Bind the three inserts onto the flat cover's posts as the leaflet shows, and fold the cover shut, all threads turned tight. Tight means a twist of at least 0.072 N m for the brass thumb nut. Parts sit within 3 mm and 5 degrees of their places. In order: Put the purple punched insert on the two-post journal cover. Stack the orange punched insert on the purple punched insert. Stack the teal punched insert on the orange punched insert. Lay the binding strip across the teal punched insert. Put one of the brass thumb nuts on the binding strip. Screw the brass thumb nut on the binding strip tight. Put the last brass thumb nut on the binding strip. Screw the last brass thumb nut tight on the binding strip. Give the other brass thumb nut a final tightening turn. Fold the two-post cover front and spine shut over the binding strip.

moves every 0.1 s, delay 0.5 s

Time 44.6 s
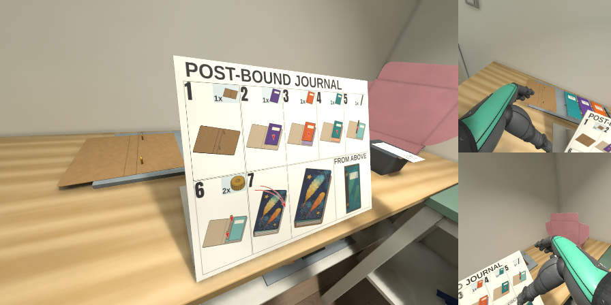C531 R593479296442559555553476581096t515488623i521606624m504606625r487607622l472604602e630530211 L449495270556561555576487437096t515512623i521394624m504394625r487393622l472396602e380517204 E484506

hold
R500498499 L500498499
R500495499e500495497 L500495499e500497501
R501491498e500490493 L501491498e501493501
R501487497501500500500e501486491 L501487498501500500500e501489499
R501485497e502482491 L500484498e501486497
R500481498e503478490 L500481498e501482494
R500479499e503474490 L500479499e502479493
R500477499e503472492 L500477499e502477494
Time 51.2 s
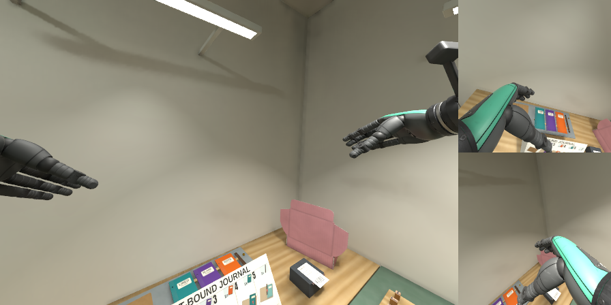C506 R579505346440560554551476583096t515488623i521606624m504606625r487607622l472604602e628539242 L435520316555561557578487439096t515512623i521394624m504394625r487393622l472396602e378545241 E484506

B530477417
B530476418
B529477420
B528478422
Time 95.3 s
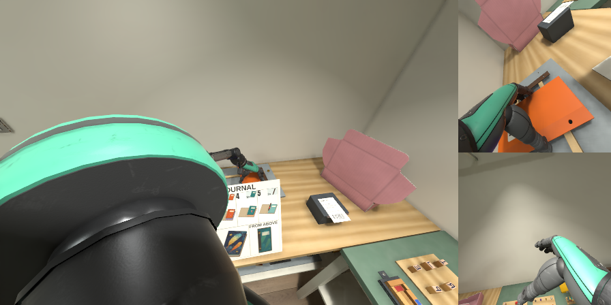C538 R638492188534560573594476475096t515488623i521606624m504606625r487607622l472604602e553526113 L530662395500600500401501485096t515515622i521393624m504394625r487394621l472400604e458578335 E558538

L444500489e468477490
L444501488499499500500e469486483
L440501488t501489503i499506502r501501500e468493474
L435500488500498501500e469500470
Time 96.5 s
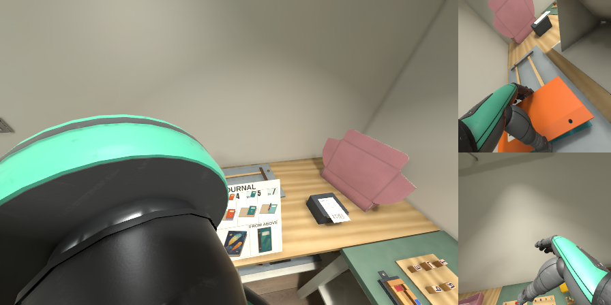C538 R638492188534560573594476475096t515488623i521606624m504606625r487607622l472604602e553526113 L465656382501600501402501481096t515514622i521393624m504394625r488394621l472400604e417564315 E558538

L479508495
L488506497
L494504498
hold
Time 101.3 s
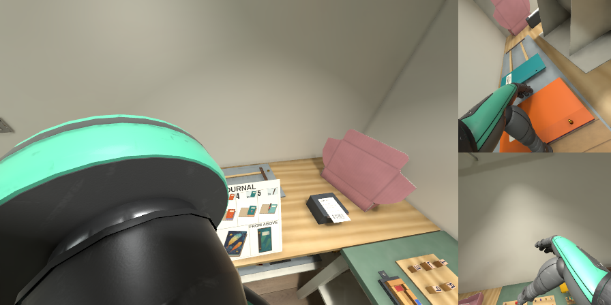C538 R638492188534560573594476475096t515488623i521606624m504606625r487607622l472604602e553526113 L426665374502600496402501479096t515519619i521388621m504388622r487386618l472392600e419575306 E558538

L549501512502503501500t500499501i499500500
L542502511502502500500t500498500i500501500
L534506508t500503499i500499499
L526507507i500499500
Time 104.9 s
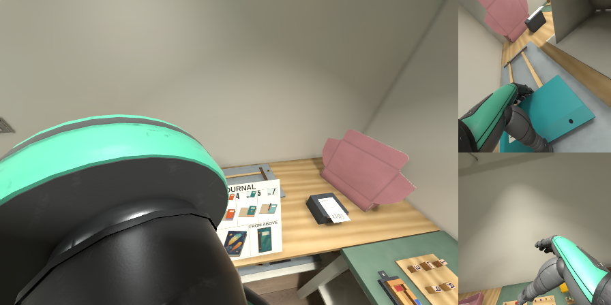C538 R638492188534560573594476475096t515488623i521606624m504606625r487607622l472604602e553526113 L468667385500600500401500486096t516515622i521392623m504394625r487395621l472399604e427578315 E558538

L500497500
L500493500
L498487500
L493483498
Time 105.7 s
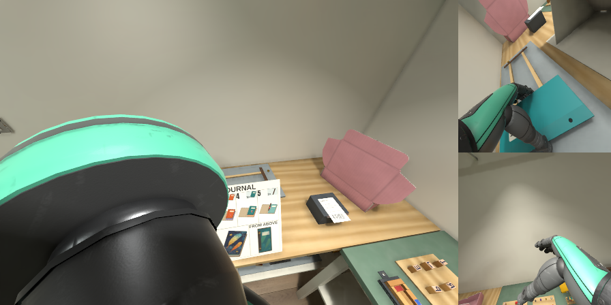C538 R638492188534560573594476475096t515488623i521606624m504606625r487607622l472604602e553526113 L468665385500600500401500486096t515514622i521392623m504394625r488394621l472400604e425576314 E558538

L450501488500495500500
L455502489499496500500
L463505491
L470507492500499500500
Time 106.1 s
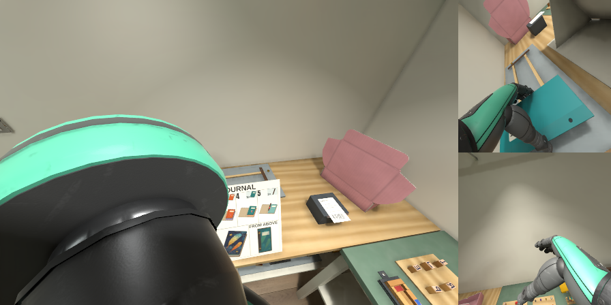C538 R638492188534560573594476475096t515488623i521606624m504606625r487607622l472604602e553526113 L460657383500600500401500485096t515514622i521392623m504394625r488394621l472400604e418572309 E558538

L478507495t498489503m501502500r500502501
L485506496
L492504498
L496502499
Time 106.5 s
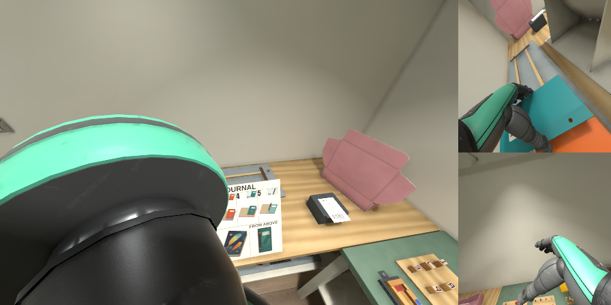C538 R638492188534560573594476475096t515488623i521606624m504606625r487607622l472604602e553526114 L440657378500600500402500479096t515514622i521392623m504394625r488394621l472400604e415571303 E558538

hold
L500500500500500501500
hold
Lt501489503i499507502r500502501
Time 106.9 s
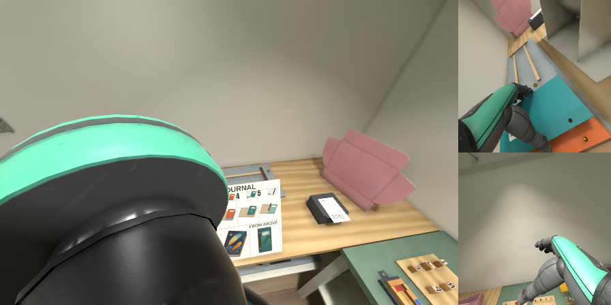C538 R638492188534560573594476475096t515488623i521606624m504606625r487607622l472604602e553526113 L431660376501600500402501479096t514514622i521392623m504394625r488393621l472400604e415573302 E558538

hold
hold
L495501499
L490503497m500502500r500501500
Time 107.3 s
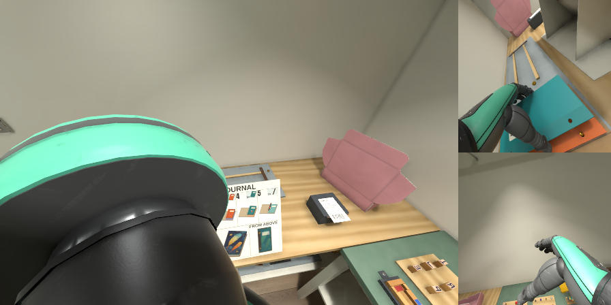C538 R638492188534560573594476475096t515488623i521606624m504606625r487607622l472604602e553526113 L430660375500600500402500479096t514514622i521392623m504394625r488393621l472400604e415573302 E558538

L489504497
L491503497
L495503499
L498503500
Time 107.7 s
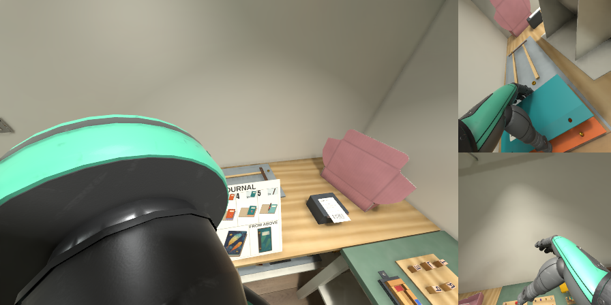C538 R638492188534560573594476475096t515488623i521606624m504606625r487607622l472604602e553526113 L430660375500600500402500479096t515514622i521393623m504394625r487393622l472400604e415573302 E558538

L499503500
L500504500
L500504500
L500504500
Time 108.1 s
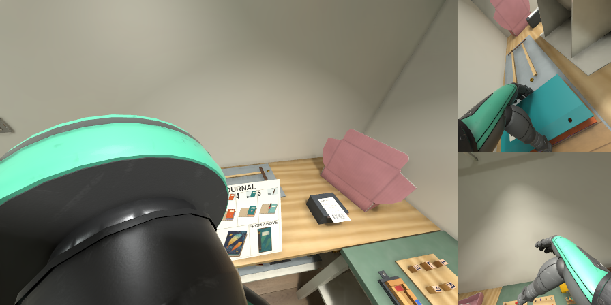C538 R638492188534560573594476475096t515488623i521606624m504606625r487607622l472604602e553526113 L426662374500600500402500478096t515514622i521393623m504393625r487393621l472400604e416574302 E558538

L500505500
L500505500
L500503500
hold
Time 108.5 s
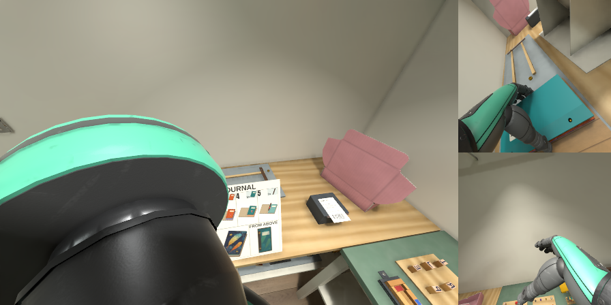C538 R638492188534560573594476475096t515488623i521606624m504606625r487607622l472604602e553526113 L426664374500600500402500479096t515514622i521393623m504393625r487393621l472400604e417575303 E558538

L500501500
hold
hold
hold
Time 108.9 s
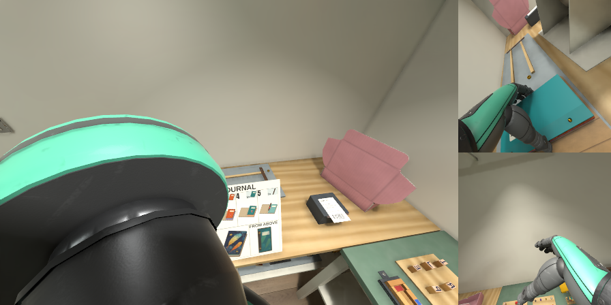C538 R638492188534560573594476475096t515488623i521606624m504606625r487607622l472604602e553526113 L426666374500600500402500478096t515514622i521393623m504393625r487393621l472400604e418576304 E558538

hold
Lt500495501i500504501m500501500r500501500
Lt499500500i500501500m500500501r500500501
Lt500501499i500499499m500499499r500499500l500499499
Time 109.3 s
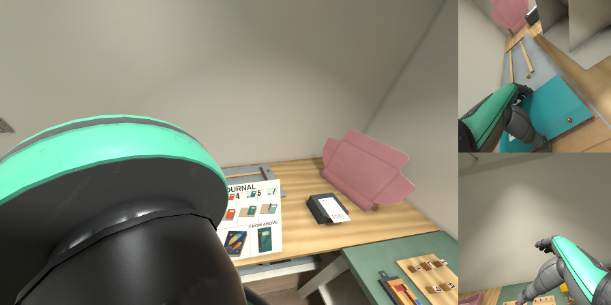C538 R638492188534560573594476475096t515488623i521606624m504606625r487607622l472604602e553526113 L426666374500600500402500479096t515514622i521393623m504393625r487393621l472400604e418576304 E558538

Lt500501499i500498499m500498499r500498499l500498499
Lt500502499i500497499m500497498r500497498l500497498
Lt500503498i500497498m500497498r500496498l500496498
Lt500503498i500498499m500497498r500495497
Lr500497498l500496498
Ll500496498
Lm500499500l500496498
L500497500
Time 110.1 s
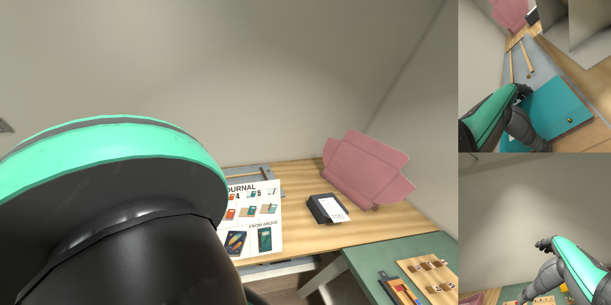C538 R638492188534560573594476475096t515488623i521606624m504606625r487607622l472604602e553526113 L426666374500600500402500479096t515516621i521390622m504391624r487390620l472397602e418576304 E558538

L500492500l500499499e494492497
L500485499
L500479500l500499499
L500481500
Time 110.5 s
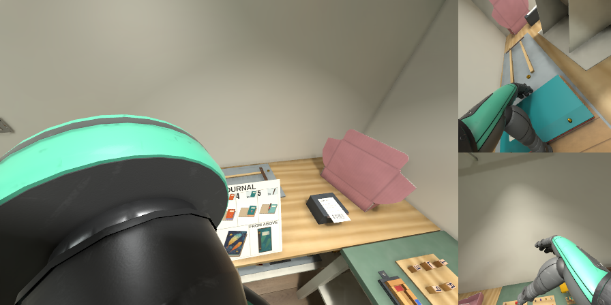C538 R638492188534560573594476475096t515488623i521606624m504606625r487607622l472604602e553526113 L426666374500600500402500479096t515518619i521388621m504388622r487387618l472391599e418576304 E558538

Ll500498498
hold
hold
hold
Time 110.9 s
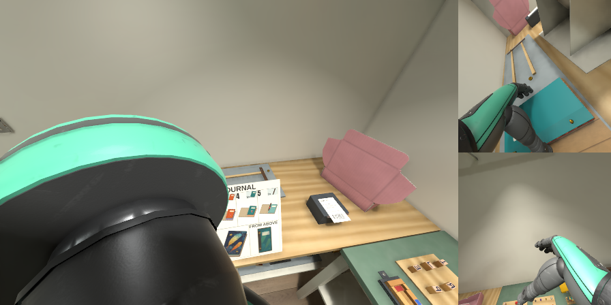C538 R638492188534560573594476475096t515488623i521606624m504606625r487607622l472604602e553526113 L426660374499600500402500478096t515519619i521389621m504388622r487387618l472393600e415572302 E558538

Lm500501500l500499499
L500499500t500498502i498501501m499515501r500509502l499499499
Lt500496503i496504502m500545491r500540499l500519506
Lt501493503i495505502m501564465r502568475l504552497
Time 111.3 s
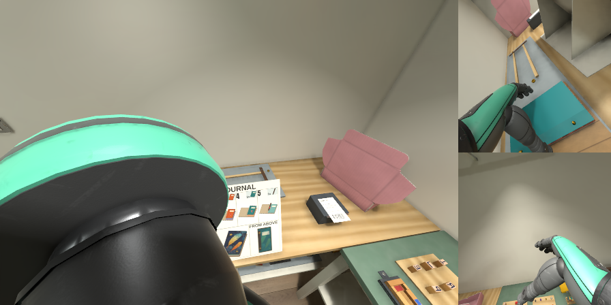C538 R638492188534560573594476475096t515488623i521606624m504606625r487607622l472604602e553526113 L426658374500600500402500478096t515519619i521389621m504388622r487387618l473394601e414571301 E558538

Lt500495502i496505502m502551457r502560454l506565472
Lt500497501r502533451l505545454
Lr501508474l503517463
Lm501502493l501501484
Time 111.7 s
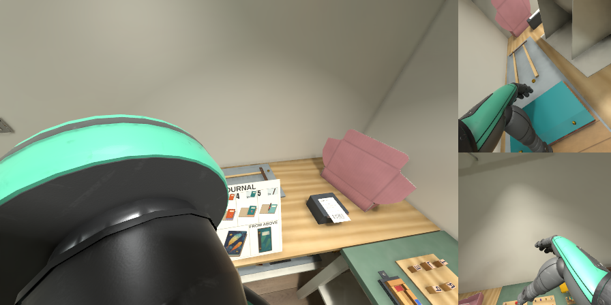C538 R638492188534560573594476475096t515488623i521606624m504606625r487607622l472604602e553526113 L426658374500600500402500478096t515518621i519389622m504405622r487400620l473398603e414571301 E558538

Lm501500494r501500498
L507500503499498499500t500489502i500505502r501500496l500499496
L518500510498495498500t500484501i500511502
L531501517498493497500t500484498i500511501r500500497
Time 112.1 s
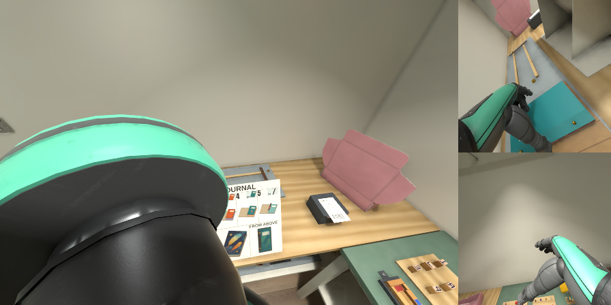C538 R638492188534560573594476475096t515488623i521606624m504606625r487607622l472604602e553526113 L426658374500600500402500478072t515513623i515394624m506456580r489460570l478462566e414571301 E558538

L540501523497490497500t500489494i500512499
L546500526496488496500t500490487i499511492e512504518
L549500527496488495500t501490485i500513485e514504520
L547501526496488495500t501490488i501511484
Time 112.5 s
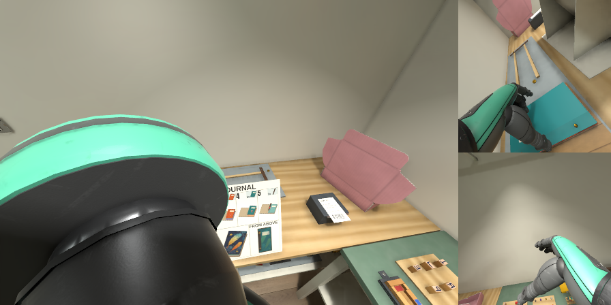C538 R638492188534560573594476475096t515488623i521606624m504606625r487607622l472604602e553526114 L429658376501600499403501475061t515504624i515399625m507456574r490460567l479461560e415572302 E558538

L542502524496488495500t501489493i501509489
L536503520498491497500t501493498i501505498
L531506517t500498499i500502498
L524508513500499499500t500501500i500502500
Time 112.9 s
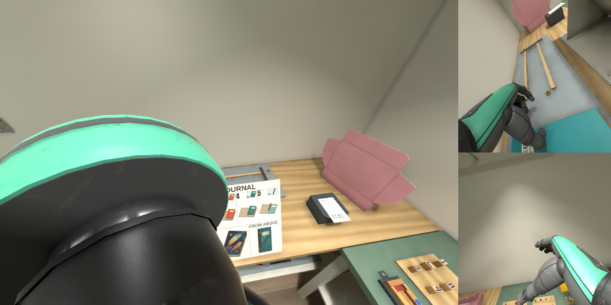C538 R638492188534560573594476475096t515488623i521606624m504606625r487607622l472604602e553526113 L445659385506600495408504462039t515490616i515415621m507456574r490460566l479461559e418574307 E558538

L518508510t500499500i501504499
L511506506
Lt500499500i500501500
Lt500498499i500503499m500500499r500500499
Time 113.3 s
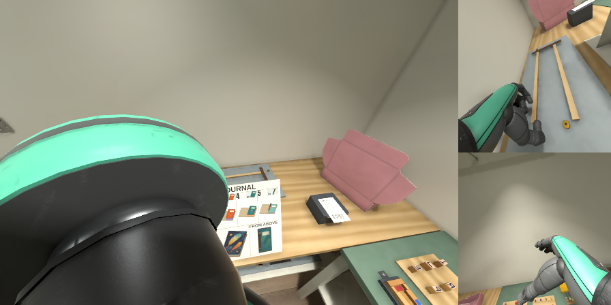C538 R638492188534560573594476475096t515488623i521606624m504606625r487607622l472604602e553526113 L464661395513599491414506449022t517478607i516425609m507456574r490460566l479461559e428578316 E558538

Lt500499500i500501500m499500500r500499500
Lt500499500i500502500
Li500500501m500500501r500500501 B502500496
B507499484
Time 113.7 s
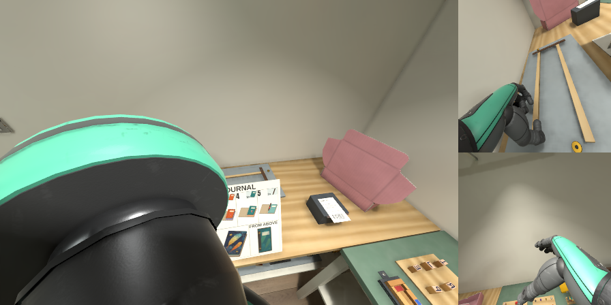C538 R638492188534560573594476475096t515488623i521606624m504606625r487607622l472604602e553526113 L469663398513599491414507449020t517478607i517429608m507456574r490460566l479461559e433580319 E558538

B514497467
L503500501 B521495452
B526493441
B529492434
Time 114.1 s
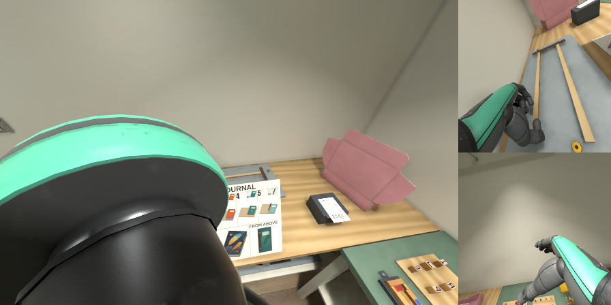C538 R638492188534560573594476475096t515488623i521606624m504606625r487607622l472604602e553526114 L469663398513599491414507449018t516477606i517430608m506456574r490459566l479461559e433580319 E558538

B530492433
B527493438
B523495447
B517496460
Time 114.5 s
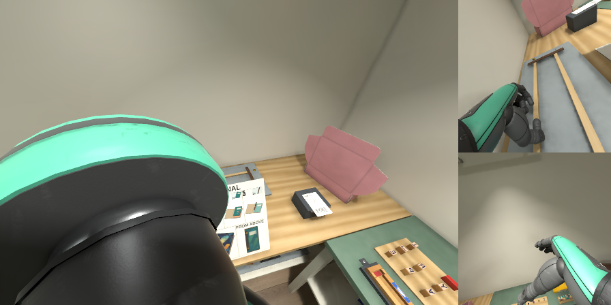C538 R638492188535559573594476475096t515488623i521606624m504606625r487607622l472604602e555526114 L470663398514599491415507449018t516477606i517430608m506456574r490460566l479461559e430580317 E558538

B510498477
hold
hold
hold
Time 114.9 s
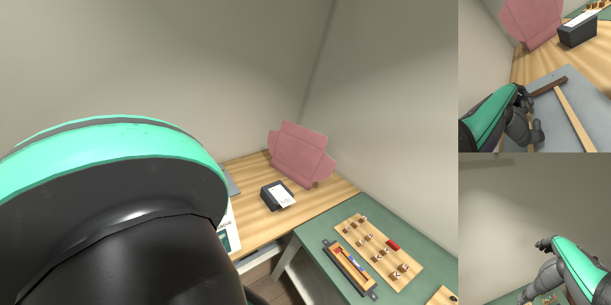C538 R638492188534560573594476475096t515488623i521606624m504606625r487607622l472604602e552526113 L469663398513599491414507449018t516477606i517430608m506456574r490460566l479461559e432580319 E558538

hold
hold
hold
hold
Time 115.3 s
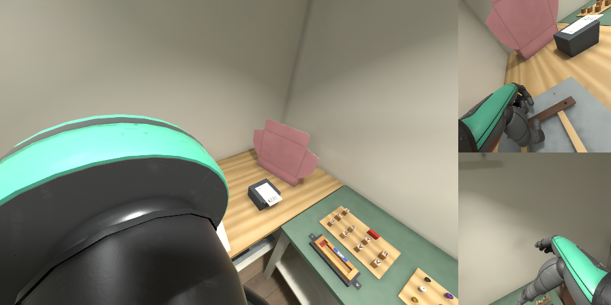C538 R638492188534560573594476475096t515488623i521606624m504606625r487607622l472604602e553526113 L469663398513599491414507449018t516477606i517430608m506456574r490460566l479461559e433580319 E558538

hold
hold
L499506500
L500511500
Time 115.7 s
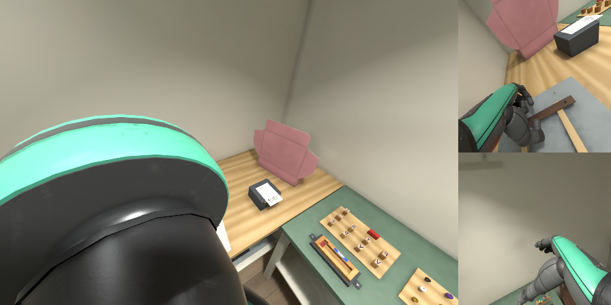C538 R638492188534560573594476475096t515488623i521606624m504606625r487607622l472604602e553526113 L469663398513599491414507449018t516477606i517430608m506456574r490460566l479461559e433580319 E558538

L500511500
L500509500
L500507500
L500506500
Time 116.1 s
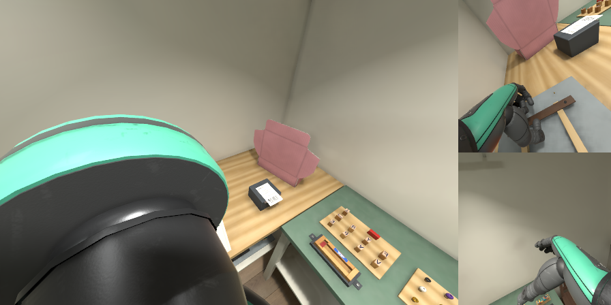C538 R638492188534560573594476475096t515488623i521606624m504606625r487607622l472604602e553526114 L469664398513599491414507449018t516477606i517430608m506456574r490460566l479461559e434580320 E558538

L499504500
hold
L500500500
hold
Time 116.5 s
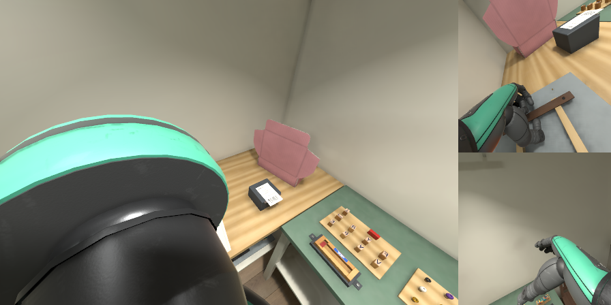C538 R638492188534560573594476475096t515488623i521606624m504606625r487607622l472604602e553526113 L469668398514599491414507449018t516477606i517430608m506456574r490460566l479461559e437582320 E558538

Lt501497500i501503499
Lt501495500i501506499
hold
Li500505500
Lt500498500i500504501
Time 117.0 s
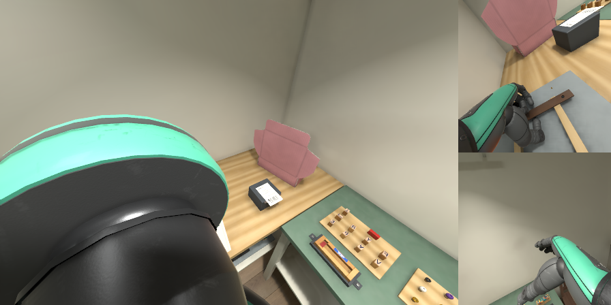C538 R638492188534560573594476475096t515488623i521606624m504606625r487607622l472604602e553526113 L469669398513599491414507449018t516477606i517430608m506456574r490460566l479461559e438583321 E558538

Li500504500
Lt500498500i500505500
Lt500496500i501505500
Lt500498500i500501500
Lt500498499i500502499m500500499r500500499
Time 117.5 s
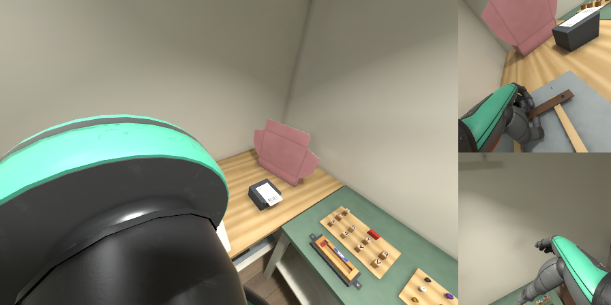C538 R638492188534560573594476475096t515488623i521606624m504606625r487607622l472604602e553526113 L469669398513599491414507449011t517472606i518436607m506456574r490460566l479461559e438583321 E558538

Lt501497498i501503497m500500497r500500497l501500497
hold
Lt500496498i501505498m500500497r500500497
Lt500497499m500500497r500500497l500500498
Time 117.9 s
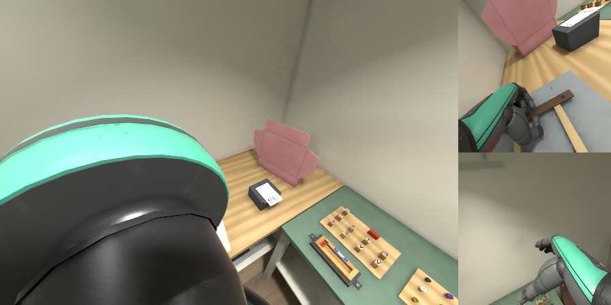C538 R638492188534560573594476475096t515488623i521606624m504606625r487607622l472604602e553526114 L469669398513599491414507449006t517470607i518440608m506456574r490460566l479461559e438582321 E558538

Lm500500497r500500497l500500498
L500500500m500500497r500500497l500500498
L500497500m500500497r500500497l500499498
L500492500
L498486499m500500497r500499498l500499498
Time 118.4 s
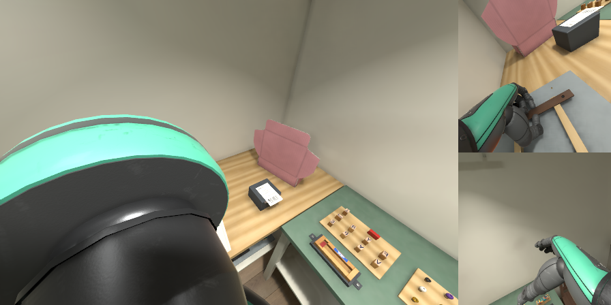C538 R638492188534560573594476475096t515488623i521606624m504606625r487607622l472604602e553526113 L469669398513599491414507449005t518468606i519440607m506456571r490460563l479461557e438582321 E558538

L494482495
L488480488500505500500
L482482483500511500500r499499499l500499499
L477490479500517500500
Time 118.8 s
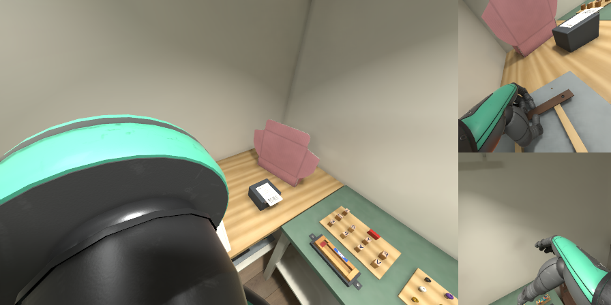C538 R638492188534560573594476475096t515488623i521606624m504606625r487607622l472604602e553526113 L469668398513599491414507449005t518468607i518440608m507456567r490460559l479460554e436582320 E558538

L475498477500520500500
L476503478500516500500
L479505480499510500500e494497496
L483507484e495498495
